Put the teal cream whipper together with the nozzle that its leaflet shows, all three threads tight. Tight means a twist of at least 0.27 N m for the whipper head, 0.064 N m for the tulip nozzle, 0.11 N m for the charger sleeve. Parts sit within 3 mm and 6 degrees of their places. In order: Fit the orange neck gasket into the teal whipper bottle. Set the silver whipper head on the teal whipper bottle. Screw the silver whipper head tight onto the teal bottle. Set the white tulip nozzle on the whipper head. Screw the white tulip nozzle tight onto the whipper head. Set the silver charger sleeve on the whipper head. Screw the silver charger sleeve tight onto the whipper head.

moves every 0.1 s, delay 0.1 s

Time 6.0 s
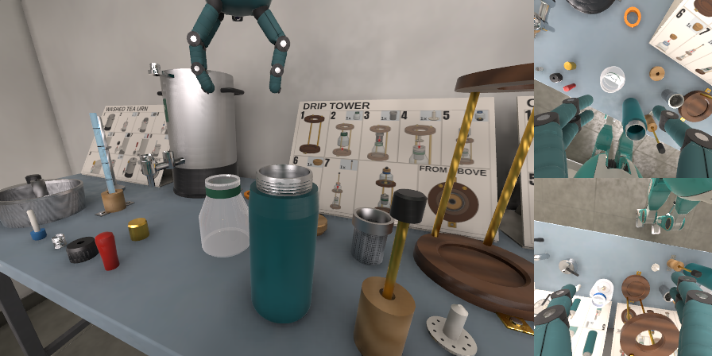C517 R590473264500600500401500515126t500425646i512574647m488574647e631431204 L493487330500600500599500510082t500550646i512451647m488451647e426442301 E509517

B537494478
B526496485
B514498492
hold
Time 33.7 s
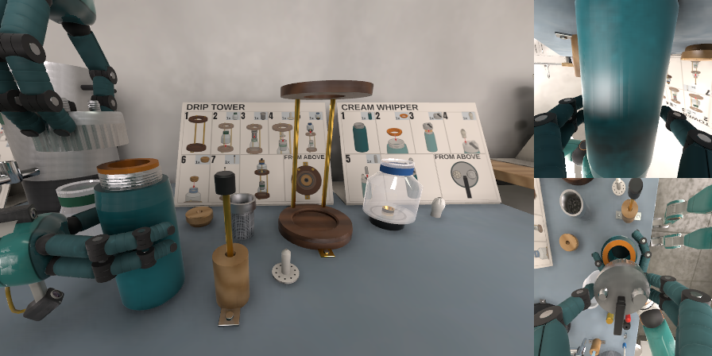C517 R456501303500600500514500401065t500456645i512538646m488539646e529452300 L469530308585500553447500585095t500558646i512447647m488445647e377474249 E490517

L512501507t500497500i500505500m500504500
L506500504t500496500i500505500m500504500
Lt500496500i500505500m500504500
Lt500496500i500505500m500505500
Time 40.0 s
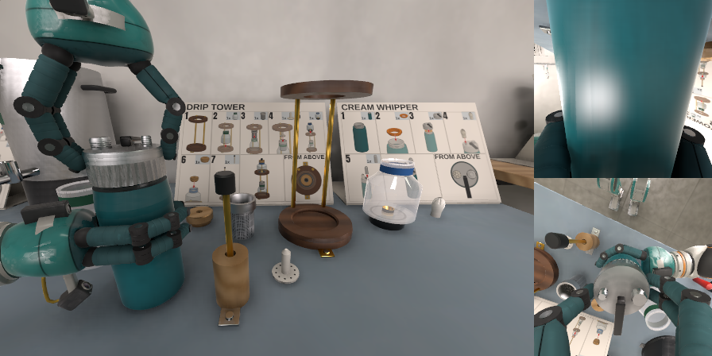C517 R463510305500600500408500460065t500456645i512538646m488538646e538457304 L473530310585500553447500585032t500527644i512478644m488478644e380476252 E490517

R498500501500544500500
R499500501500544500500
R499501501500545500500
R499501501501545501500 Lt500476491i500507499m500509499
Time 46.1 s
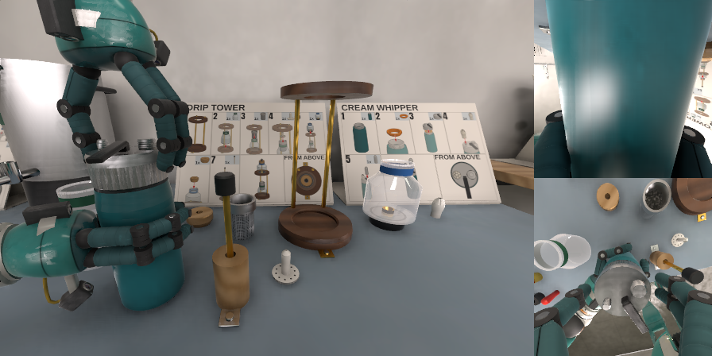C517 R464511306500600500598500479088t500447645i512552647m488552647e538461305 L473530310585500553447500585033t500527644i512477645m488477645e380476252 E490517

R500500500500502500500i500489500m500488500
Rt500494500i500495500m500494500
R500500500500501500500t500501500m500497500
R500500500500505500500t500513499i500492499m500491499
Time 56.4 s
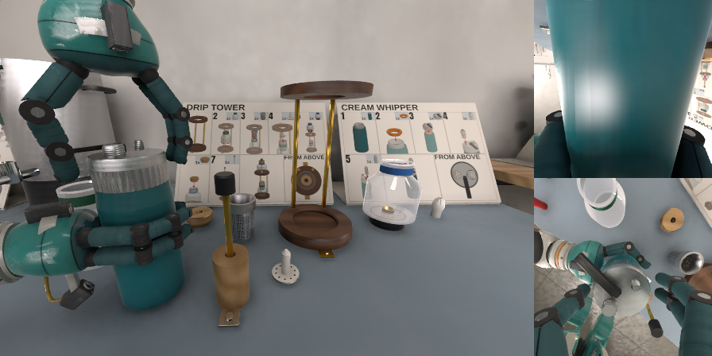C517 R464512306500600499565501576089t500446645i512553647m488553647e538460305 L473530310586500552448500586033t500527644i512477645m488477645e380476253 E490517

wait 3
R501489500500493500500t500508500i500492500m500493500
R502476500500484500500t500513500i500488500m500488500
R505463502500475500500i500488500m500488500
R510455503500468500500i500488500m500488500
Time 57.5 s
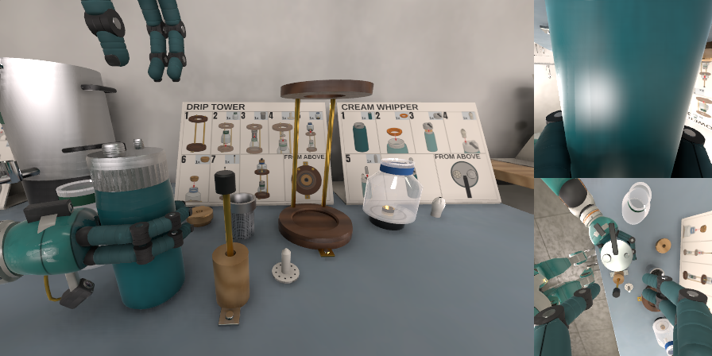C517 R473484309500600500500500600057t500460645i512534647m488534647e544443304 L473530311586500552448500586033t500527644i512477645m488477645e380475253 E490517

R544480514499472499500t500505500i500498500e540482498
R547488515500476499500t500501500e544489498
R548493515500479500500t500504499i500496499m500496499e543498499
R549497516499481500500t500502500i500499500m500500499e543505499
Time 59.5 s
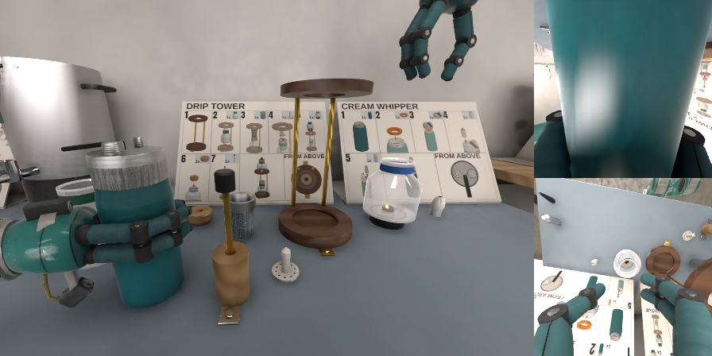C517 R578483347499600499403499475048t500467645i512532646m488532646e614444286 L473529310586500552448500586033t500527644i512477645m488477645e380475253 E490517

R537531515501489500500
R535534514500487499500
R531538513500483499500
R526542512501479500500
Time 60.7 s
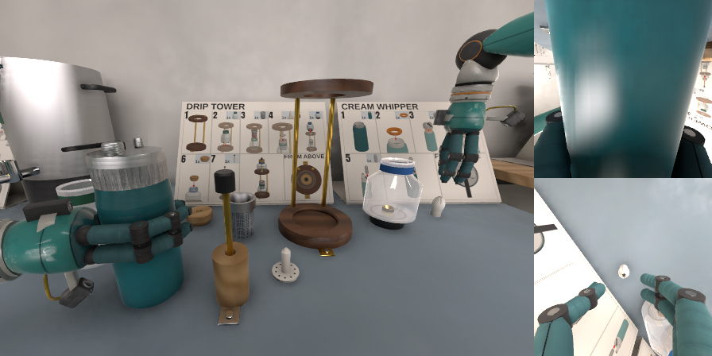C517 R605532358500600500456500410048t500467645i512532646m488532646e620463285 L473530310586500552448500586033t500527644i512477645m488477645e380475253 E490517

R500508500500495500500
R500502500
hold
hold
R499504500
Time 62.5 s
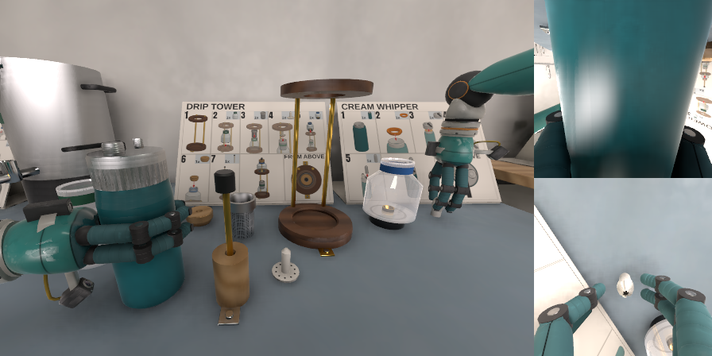C517 R605548358500600500462500407045t500468645i512530646m488531646e618470287 L473530310586500552448500586033t500527644i512477645m488477645e380475253 E490517

Rt500512500i500488500m500489500
Rt500510500i500490500m500489500
Rt500503499i500497499m500497499
Rt500508497i500494498m500494498
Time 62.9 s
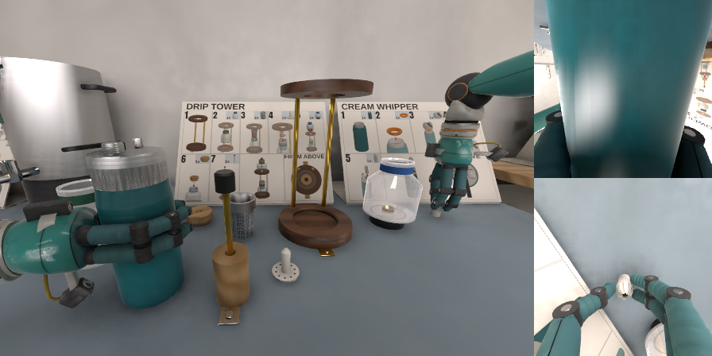C517 R605548358500600500462500407017t500483646i512517647m488518647e618470287 L473530310586500552448500586033t500527644i512477645m488477645e380475253 E490517

Rt500513494i500490496m500491496
Rt500514494i500490496m500490497
Rt500514494i500489496m500489496
Rt500513495
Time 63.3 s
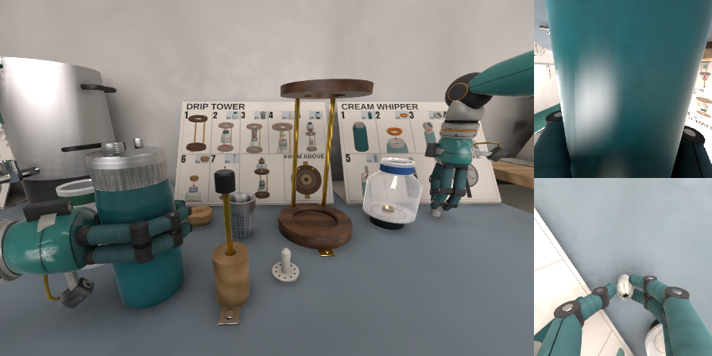C517 R605548358500600500462500407014t500485645i512516646m488517646e618470287 L473530310586500552448500586033t500527644i512477645m488477645e380475253 E490517

hold
R500498500
R499488499
R498476498501500500500
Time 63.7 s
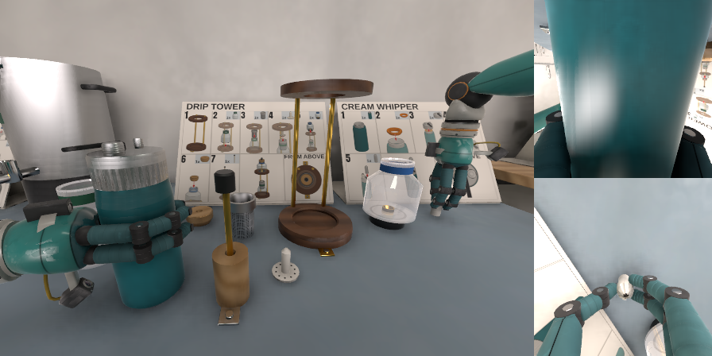C517 R605547358500600500462500407014t500485645i512515646m488516646e618470287 L473530310586500552448500586033t500527644i512477645m488477645e380475253 E490517

R495463496
R491453493500499500500
R486450489499498500500e505476492
R482452485499498500500e505477491
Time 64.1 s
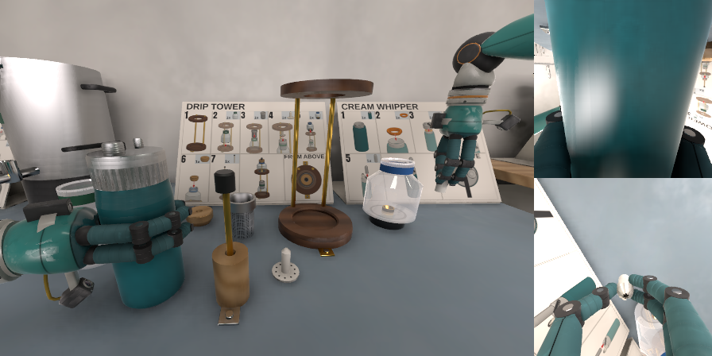C517 R601530356500600501463501407014t500485645i512515646m488516646e621464284 L473530310586500552448500586033t500527644i512477645m488477645e380475253 E490517

R478456482500497499500e505481491
R474459480500497500500e504484492
R471462477499497500500e502485494
R469465475499496500500
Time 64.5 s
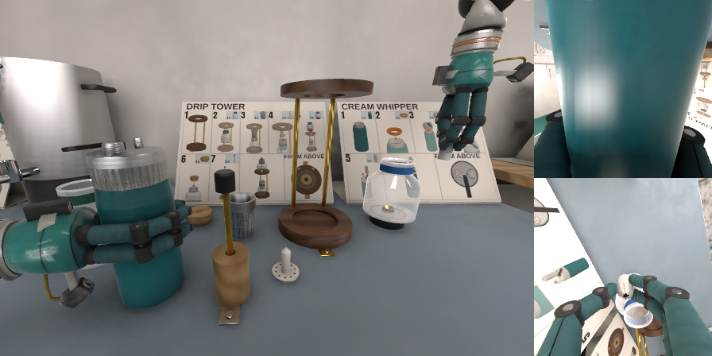C517 R591510347500600501467501406014t500485645i512515646m488516646e623454280 L473530310586500552448500586033t500527644i512477645m488477645e380475253 E490517

R466469474499496500500
R465472473499496500500
R464473473499495500500
R463475472499495500500
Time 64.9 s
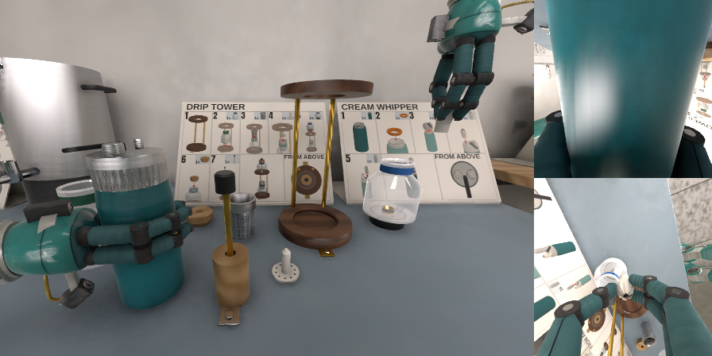C517 R575497336501600501473501404014t500485645i512515646m488516646e623450279 L473530310586500552448500586033t500527644i512477645m488477645e380475253 E490517

R461477472500494500500
R460478473500493500500e485489511
R459479475499493500500
R458480476499491500500
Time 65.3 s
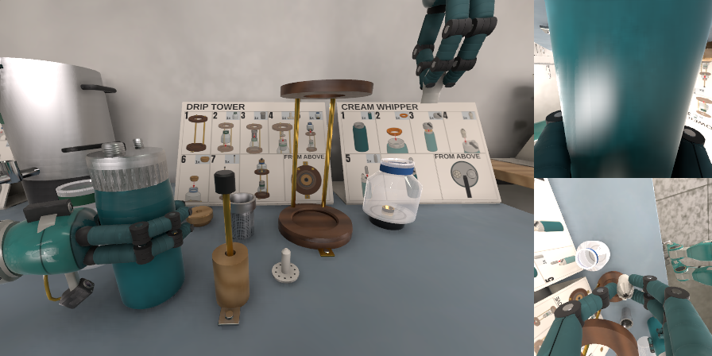C517 R558486324501600501482501402014t500485645i512515646m488516646e619446282 L473530310586500552448500586033t500527644i512477645m488477645e380475253 E490517

R456482478499489500500
R454485481500487500500
R450490487500483500500e463492523
R448495492499480500500e459488521
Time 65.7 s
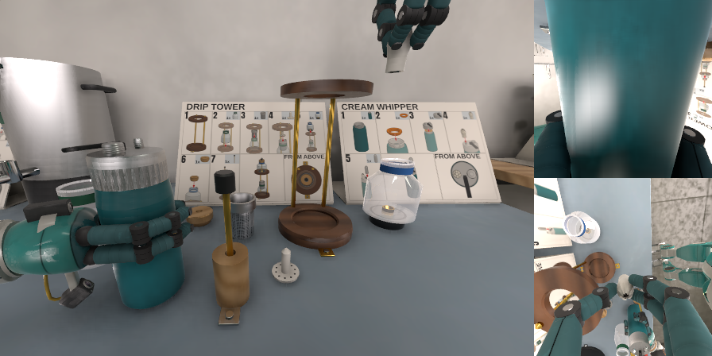C517 R537479315501600501501501400014t500485645i512515646m488516646e607442291 L473530310586500552448500586033t500527644i512477645m488477645e380475253 E490517

R447500496499480500500e457488518
R447502498500480500500e454493517
R447502499500481501500e452497515
R447502499500482501500
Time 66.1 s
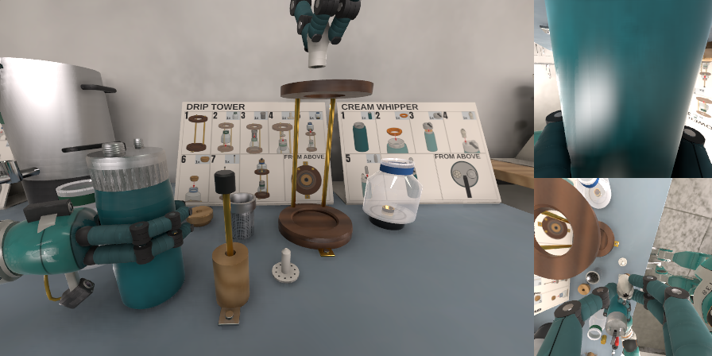C517 R514479313501600500531500405014t500485645i512515646m488516646e587438300 L473530310586500552448500586033t500527644i512477645m488477645e380475253 E490517

R447502499500483500500
R447504498500485500500
R447504498500485501500
R448505498500483501500e451502498
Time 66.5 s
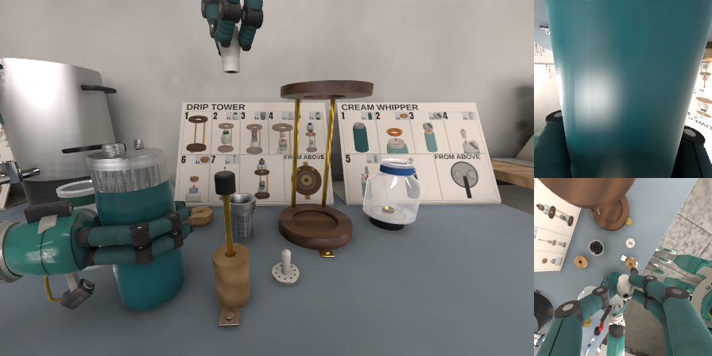C517 R490480312501600500554499416014t500485645i512515646m488516646e564439304 L473530310586500552448500586033t500527644i512477645m488477645e381476253 E490517

R449510498501479501500e450502495
R451516499501476500500e454508493
R463521499500475500500e465513495
R476523499500475501500e480514498
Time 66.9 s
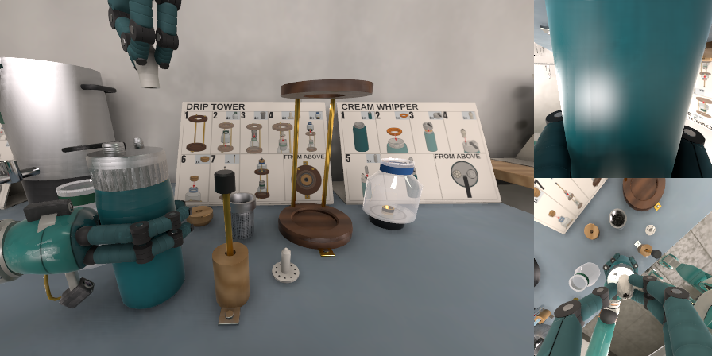C517 R468486311501600500579499438014t500485645i512515646m488516646e542441302 L473530310586500552448500586033t500527644i512477645m488477645e380475253 E490517

R488520500500480501500
R495514501500487501500
R499508500500494500500
R500502500501498500500
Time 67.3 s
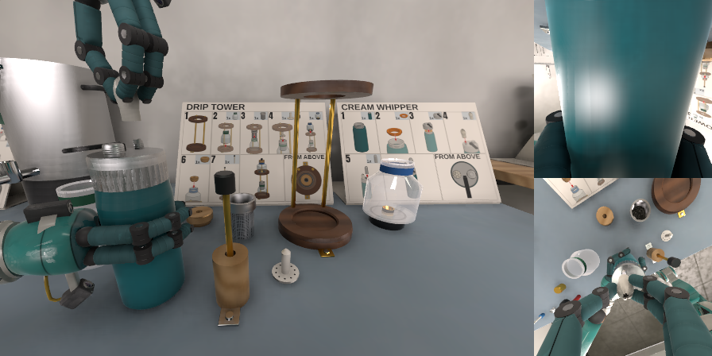C517 R463494311501600500592499461014t500485645i512515646m488516646e535446302 L473530310586500552448500586033t500527644i512477645m488477645e380475253 E490517

hold
hold
hold
R500501500
R501503500499500501500
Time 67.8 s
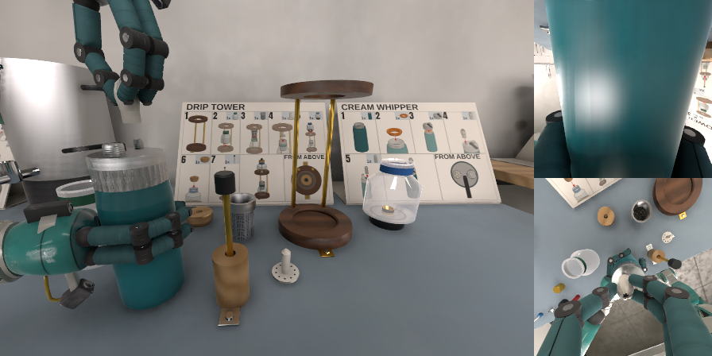C517 R463494311501600501592500462014t500485645i512515646m488516646e536446302 L473530310586500552448500586033t500527644i512477645m488477645e380475253 E490517

R501504500
R500505500
R500506499
R500506499
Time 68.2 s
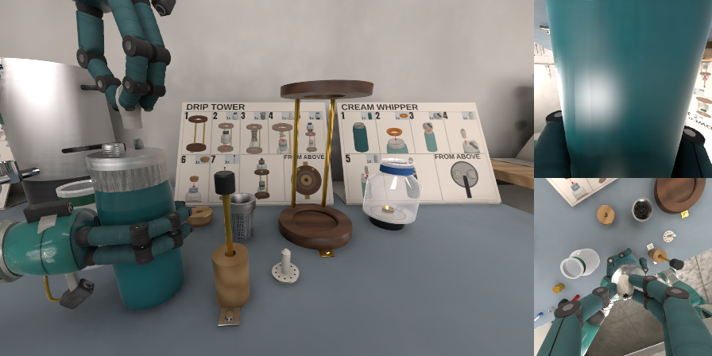C517 R463496311500600500592500462014t500485645i512515646m488516646e536448302 L473530310586500552448500586033t500527644i512477645m488477645e380475253 E490517

R500505500
R500505501
R500505500
R500505500
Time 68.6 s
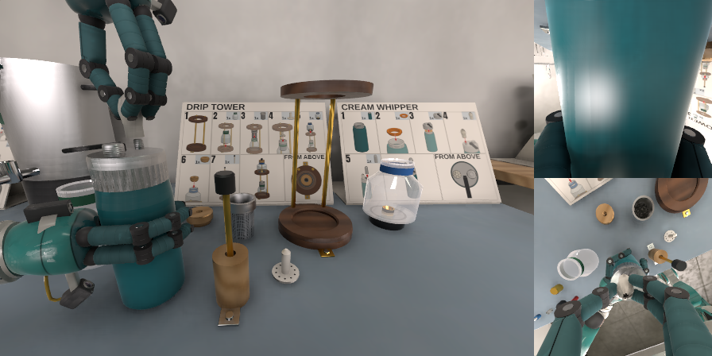C517 R463498311500600500592500462014t500485645i512515646m488516646e536449303 L473530310586500552448500586033t500527644i512477645m488477645e380475253 E490517

R500505500
R500506500
R500505500
R500503500
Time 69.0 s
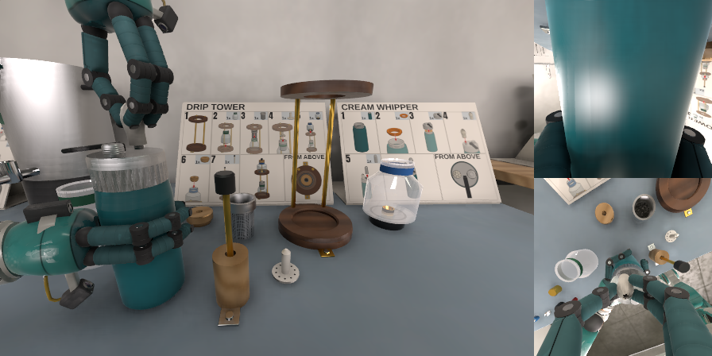C517 R463500312500600500592500462014t500485645i512515646m488516646e537450303 L473530310586500552448500586033t500526644i512477645m488477645e380476253 E490517

R500500500
R500500499 L500500500
hold
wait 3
R500500500500507500500
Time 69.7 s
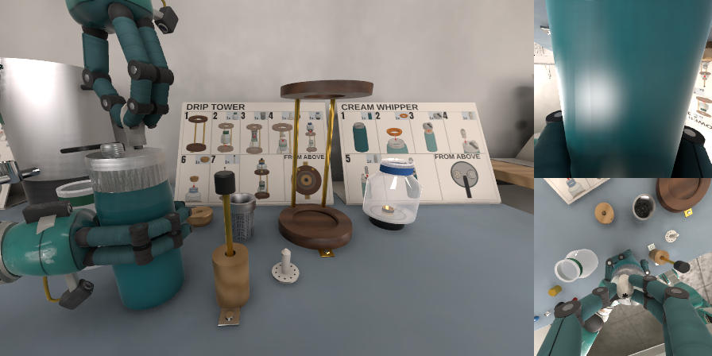C517 R463500311500600500592500462014t500485645i512515646m488516646e537451303 L473530310586499552448500586033t500526644i512477645m488477645e380476253 E490517

R500500500500524500500
R500501500500538500500
R500501499500543500500
R500501499500543500500
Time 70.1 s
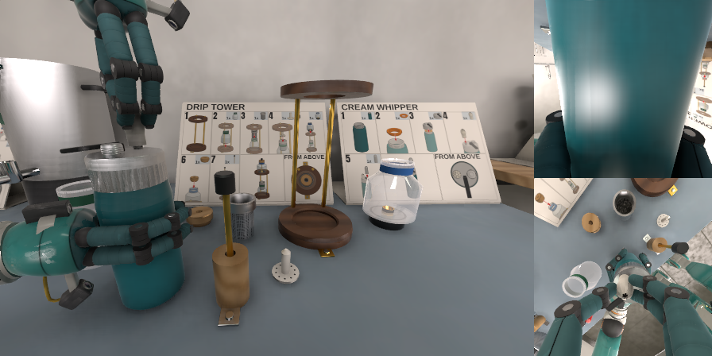C517 R463500312500600500569500428014t500485645i512515646m488516646e537451303 L473530310586499552448500586033t500526644i512477645m488477645e380476253 E490517

R500501499500543501500
R501501500500544501500
R501501499500544500500
R500501499500543499500
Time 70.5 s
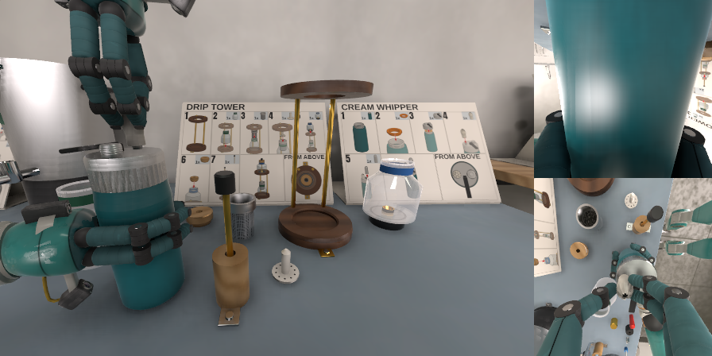C517 R464500312499600500510500400014t500484645i512515646m488516646e537450303 L473530310586499552448499586033t500526644i512477645m488477645e380476253 E490517

R500501499500543500500
R500501499500544500500
R500501499500544500500
R500501499500543500500
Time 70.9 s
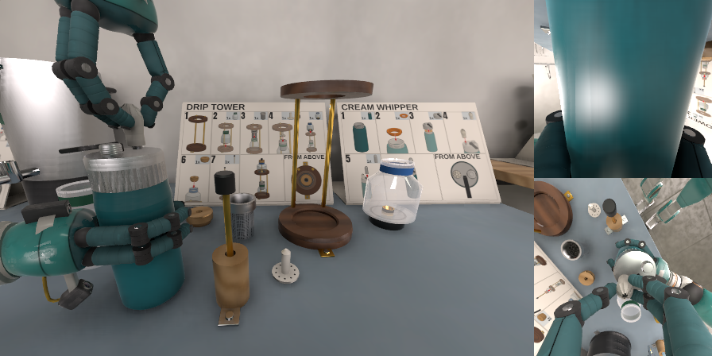C517 R464500311500600500446500416014t500484645i512515646m488516646e538450303 L473530310586499552448500586033t500526644i512477645m488477645e380476253 E490517

R500501499500543500500
R499501499500544500500
R499500499500544500500
R499501499500543500500
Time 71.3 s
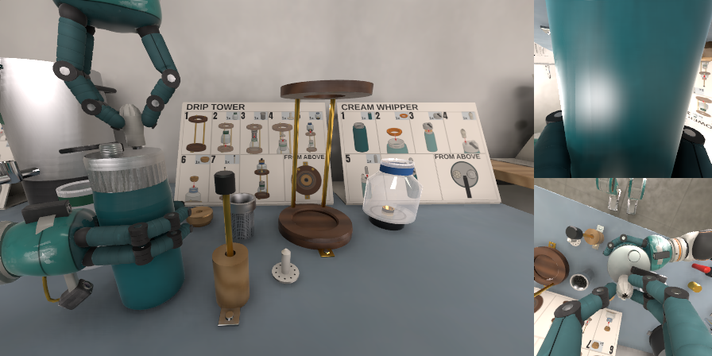C517 R464500311500600500405500467014t500484645i512515646m488516646e538450303 L473530310586499552448500586033t500526644i512477645m488477645e380476253 E490517

R499501499500543501500
R499500499500544501500
R499500499500544500500
R499501499500543500500
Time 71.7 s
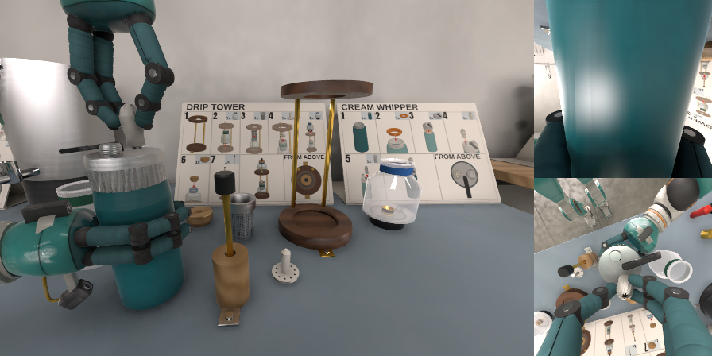C517 R464500311500600500406500533014t500484645i512515646m488516646e538449303 L473530310586499552448500586033t500526644i512477645m488477645e380475253 E490517

R499501500500543500500
R499500500500544500500
R499500500500544500500
R499501500500543500500
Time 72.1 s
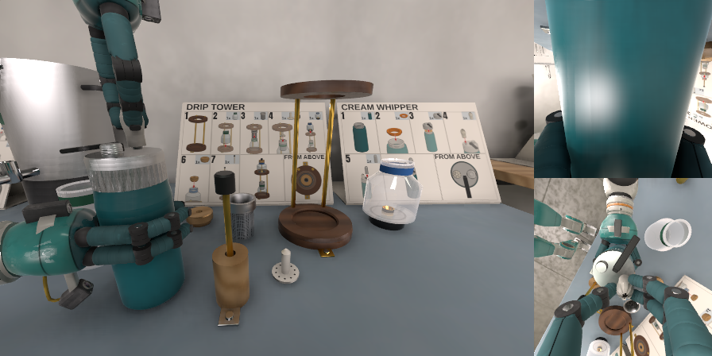C517 R464500311500600500446500584014t500484645i512515646m488516646e537448303 L473530310586500552448500586033t500526644i512477645m488477645e380475253 E490517

R499501500500543500500
R499500500500544500500
R499500500500544500500
R499501500500543500500
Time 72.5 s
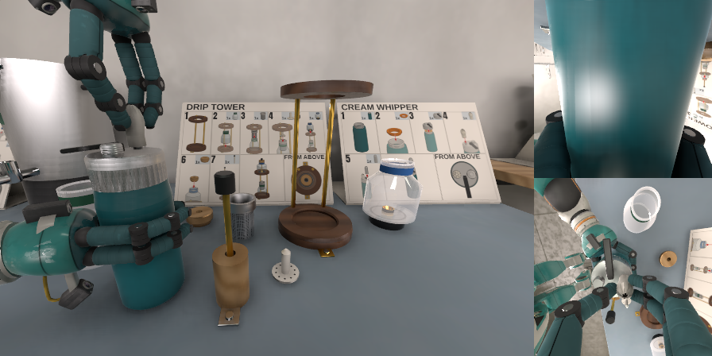C517 R463501311500600499510501600014t500484645i512515646m488516646e537448303 L473530310586500552448500586033t500527644i512477645m488477645e380475253 E490517

R499501500500543500500
R500501500501544500500
R500501501501544500500
R499501501500543500500
